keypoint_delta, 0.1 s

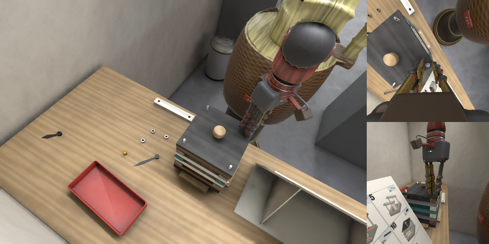R 239 500 325, 0 100 1, 88 0 48, 25. Base. Camera 695, 7 83 55, 100 -8 0

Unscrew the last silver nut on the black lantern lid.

R500502500521500511477500487 B500500500
